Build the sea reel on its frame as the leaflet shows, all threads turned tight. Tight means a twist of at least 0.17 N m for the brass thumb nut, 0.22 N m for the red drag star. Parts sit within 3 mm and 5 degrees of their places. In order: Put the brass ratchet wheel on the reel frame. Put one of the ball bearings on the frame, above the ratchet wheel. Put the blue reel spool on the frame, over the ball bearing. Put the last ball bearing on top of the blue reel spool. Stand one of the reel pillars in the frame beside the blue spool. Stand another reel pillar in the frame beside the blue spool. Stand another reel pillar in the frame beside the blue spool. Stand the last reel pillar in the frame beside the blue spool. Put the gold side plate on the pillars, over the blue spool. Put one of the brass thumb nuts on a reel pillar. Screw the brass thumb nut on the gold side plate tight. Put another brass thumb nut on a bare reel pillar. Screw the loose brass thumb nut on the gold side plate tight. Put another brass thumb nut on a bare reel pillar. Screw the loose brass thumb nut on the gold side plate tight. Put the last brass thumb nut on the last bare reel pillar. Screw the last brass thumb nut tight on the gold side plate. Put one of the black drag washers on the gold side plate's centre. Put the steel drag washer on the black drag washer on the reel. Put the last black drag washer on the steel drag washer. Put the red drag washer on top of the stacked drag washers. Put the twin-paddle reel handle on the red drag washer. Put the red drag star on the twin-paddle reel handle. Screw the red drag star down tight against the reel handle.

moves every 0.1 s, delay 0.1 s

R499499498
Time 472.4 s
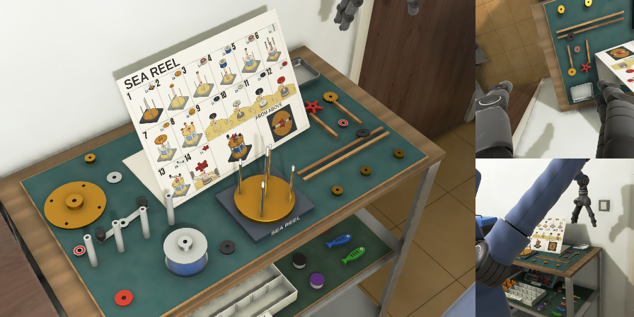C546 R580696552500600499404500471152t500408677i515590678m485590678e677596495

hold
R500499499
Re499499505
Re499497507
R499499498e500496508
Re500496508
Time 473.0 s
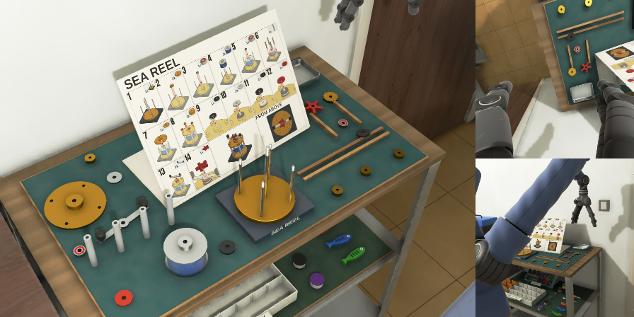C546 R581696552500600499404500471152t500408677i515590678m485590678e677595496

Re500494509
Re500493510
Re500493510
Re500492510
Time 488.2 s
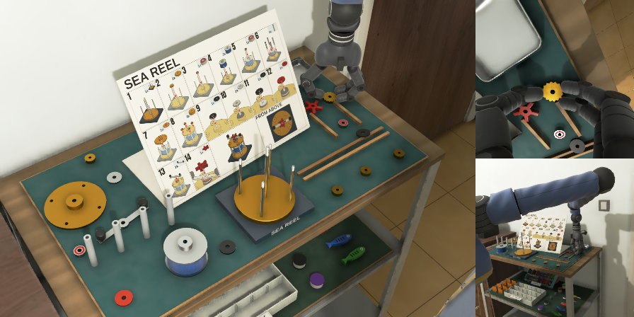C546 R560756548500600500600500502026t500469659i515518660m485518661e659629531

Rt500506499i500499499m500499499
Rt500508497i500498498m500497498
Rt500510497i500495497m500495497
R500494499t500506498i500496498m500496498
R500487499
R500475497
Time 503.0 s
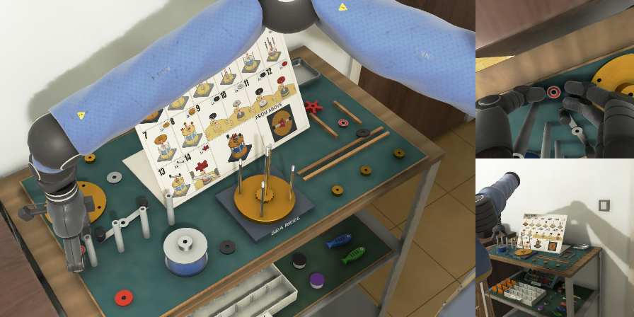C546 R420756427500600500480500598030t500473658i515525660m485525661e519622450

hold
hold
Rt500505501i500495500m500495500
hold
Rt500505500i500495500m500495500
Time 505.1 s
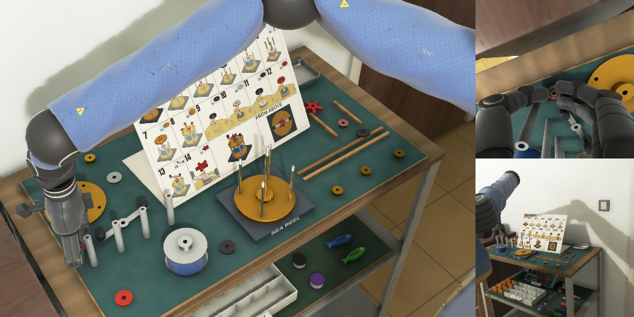C546 R420751427500600501480499598010t500479659i515510659m485514661e521617450

R502451499
R504450500m500495498
R509455502500503500500i500498499m500495497
R518463506500507500500t500505498m500494497
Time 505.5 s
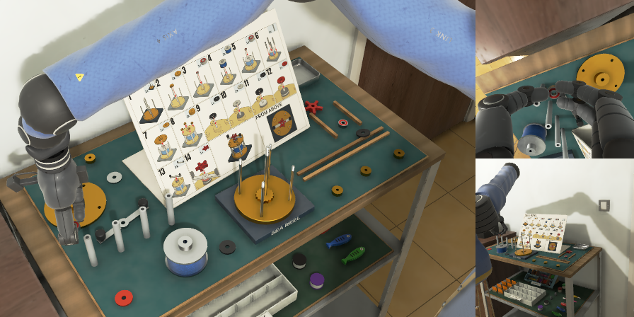C546 R421731428499600500480500598010t500479659i515510660m485514661e526604451

R531475511500511499500
R542483514500514499500
R547486516500516499500
R549487516499517500500t500505497
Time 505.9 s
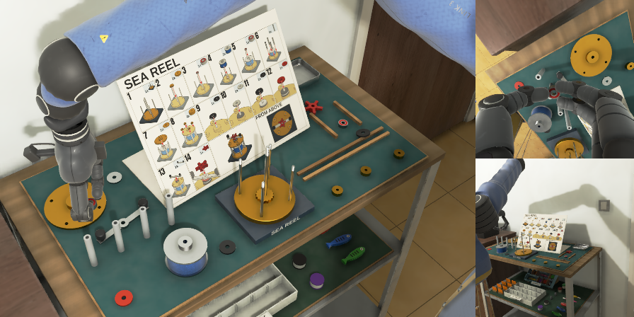C546 R433722432499600501495499600010t500479659i515510659m485514661e534597461

R550488516499517499500
R550488517500517499500
R549488516500517499500
R548488515499517499500
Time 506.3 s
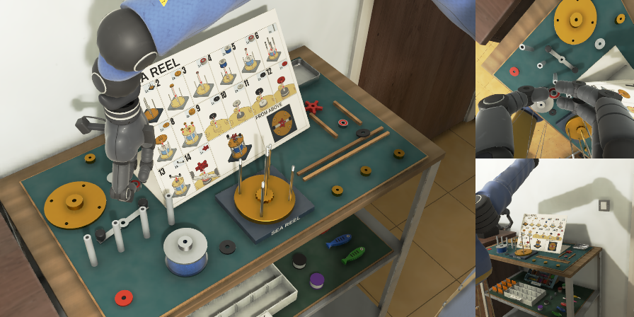C546 R456716440499600500523500597010t500479659i515510659m485514661e555592482

R548488515499517499500
R548488516500517498500
R548488516500517498500
R548488515500517499500e541495525
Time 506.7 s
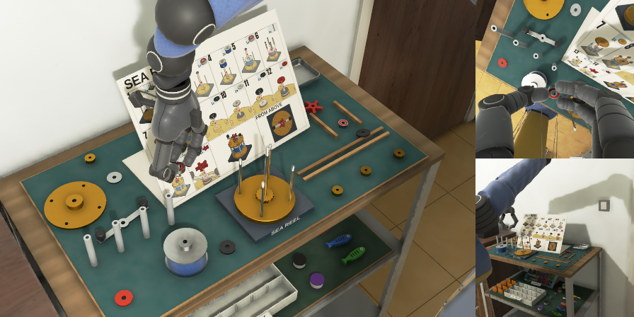C546 R477711447499600500546500589010t500479659i515510659m485514661e573590496

R549487515500517499500e543495524
R549487515500517499500i500499500m500493496e544496523
R547488515499517499500e543498521
R544490515499516499500
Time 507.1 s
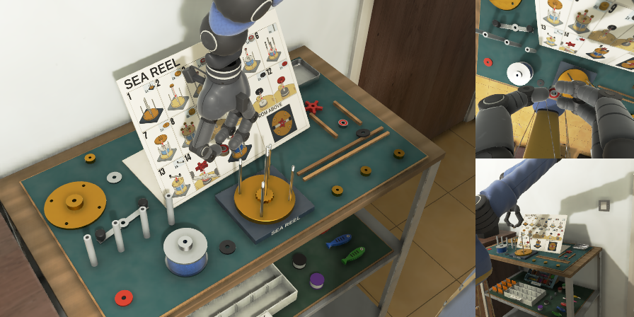C546 R498706454499600500567501574010t500479659i515510660m485514661e593587505

R539493513500514498500
R532498510500511498500
R520505505500507499500
R511511502500504499500
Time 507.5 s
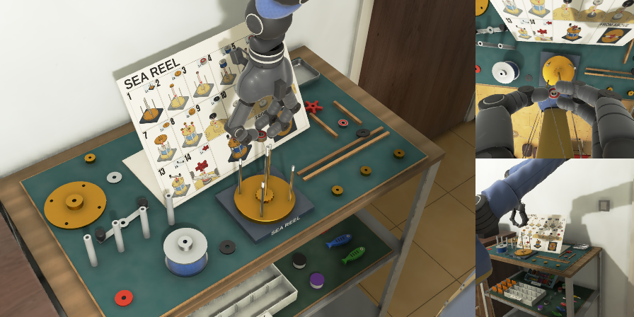C546 R514704459499600500580501560010t500479659i515510660m485514661e606588511

R504512500
R501509499
R500505498
R500502498
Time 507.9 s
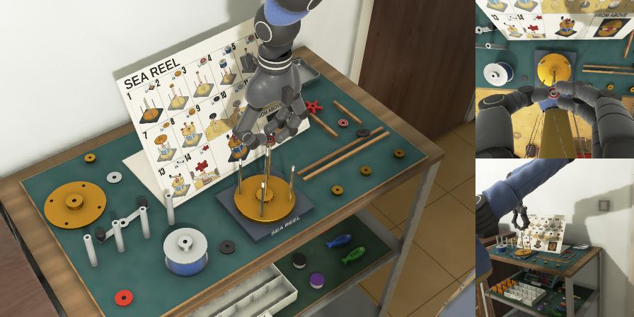C546 R515709460500600500581500558010t500479659i515510660m485514661e605591513

hold
R500499499
hold
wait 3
R499499498
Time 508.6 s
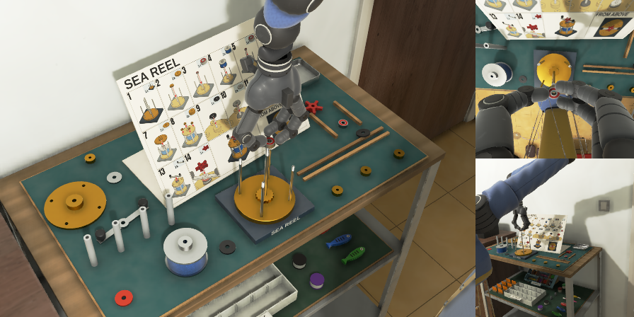C546 R515709460500600500581500558010t500479659i515510660m485514661e605591513

hold
hold
R500499498
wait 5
R499500499
R499502500
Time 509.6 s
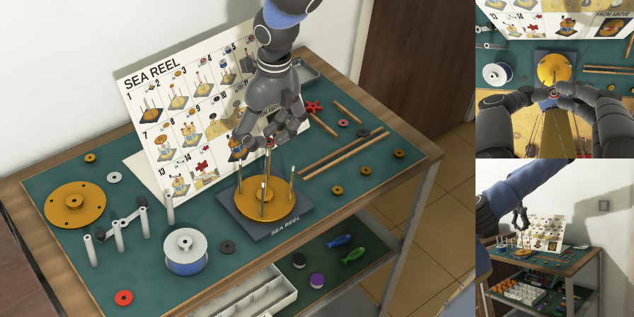C546 R515710460500600500581500558010t500479659i515510660m485514661e604591513

R499502499
R499501499
R500500498
hold
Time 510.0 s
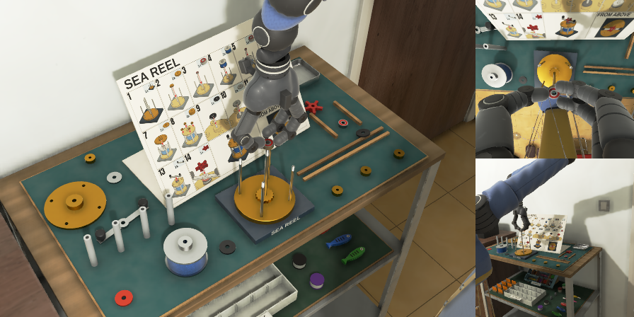C546 R515711460500600500581500558010t500479659i515510660m485514661e604592513

hold
hold
R500500499500508500500t500507496m500491494
R500502499500521500500t500508496i500498500
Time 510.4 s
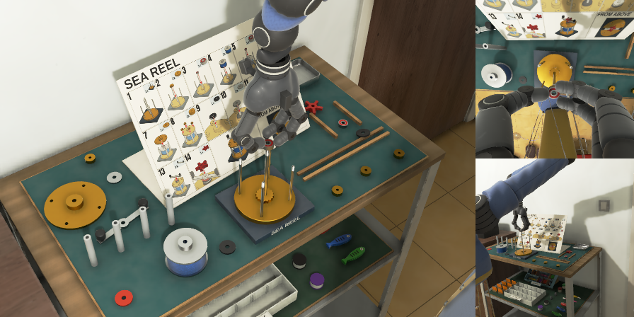C546 R515711460500600500582500557010t500479659i515510660m485514661e604592513

R501504499500529500500
R501505498500532500500i500496498
R500505498501533500500
R500504499501533500500t500508495i500495497m500494498
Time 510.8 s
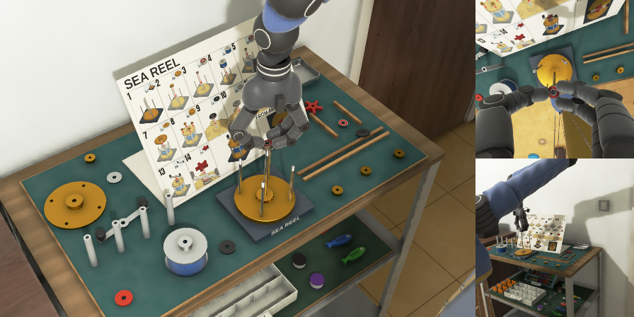C546 R515712460500600500598500518010t500479659i515511661m485512657e603596515

R500503499500533500500
R501503499500533500500
R500503499500533500500
R500503499500534500500t500509495m500495500
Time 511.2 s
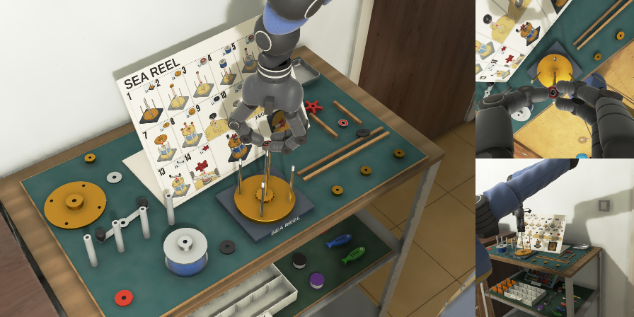C546 R515712460499600500595501470010t500479659i515511661m485512657e603600517

R500503499500534500500
R500503499500533500500
R500504499500533499500
R501504499500533499500
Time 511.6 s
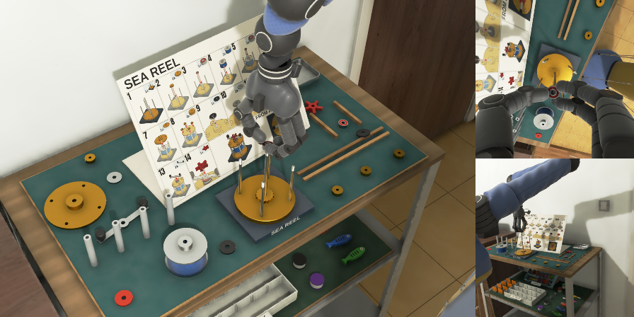C546 R515713459499600500570501429010t500479659i515511661m485512657e603603518

R501503499500534500500
R501503499500534500500
R501504499500533500500t500509495i500494497m500496501
R501504499500533500500
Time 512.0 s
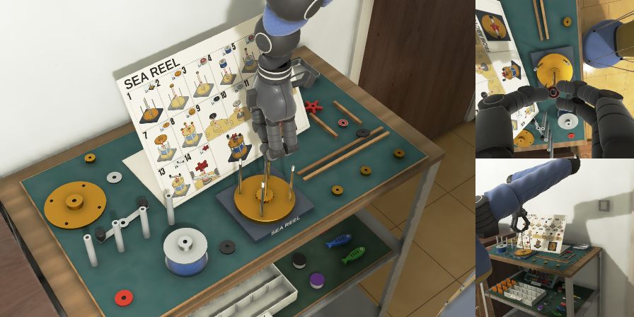C546 R515713459500600500528500404010t500479659i515511661m485513657e602606519

R501503499500533500500
R501503499500533500500
R501503498499533500500i500493496m500493497
R501503498499534499500
